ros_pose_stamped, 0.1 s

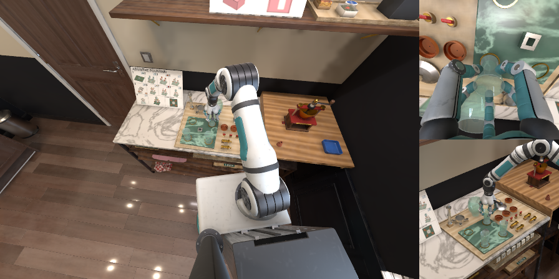R 673 75 974, 6 -2 -100, 87 50 4, 49, tips 0 -32 146, 30 -10 146, 19 26 147, -19 27 146, -31 -10 146. Base. Camera 10 179 1791, 50 -6 -86, -13 -99 0
pose: {position: {x: 0.6727, y: 0.0750, z: 0.9737}, orientation: {x: 0.502, y: 0.864, z: 0.005, w: 0.032}}
gripper: {position: 0.0490}
thumb: {thumb_x: 0.0000, thumb_y: -0.0320, thumb_z: 0.1459}
index: {index_x: 0.0303, index_y: -0.0098, index_z: 0.1458}
middle: {middle_x: 0.0193, middle_y: 0.0261, middle_z: 0.1466}
ring: {ring_x: -0.0193, ring_y: 0.0267, ring_z: 0.1464}
little: {little_x: -0.0312, little_y: -0.0098, little_z: 0.1461}
base: {forward: 0.0000, left: 0.0000, turn_left: 0.000}

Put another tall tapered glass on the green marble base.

pose: {position: {x: 0.6727, y: 0.0756, z: 0.9681}, orientation: {x: 0.501, y: 0.865, z: 0.005, w: 0.032}}
gripper: {position: 0.0343}
thumb: {thumb_x: 0.0000, thumb_y: -0.0219, thumb_z: 0.1419}
index: {index_x: 0.0170, index_y: -0.0056, index_z: 0.1400}
middle: {middle_x: 0.0098, middle_y: 0.0131, middle_z: 0.1401}
ring: {ring_x: -0.0114, ring_y: 0.0135, ring_z: 0.1410}
little: {little_x: -0.0162, little_y: -0.0058, little_z: 0.1401}
base: {forward: 0.0000, left: -0.0001, turn_left: 0.000}
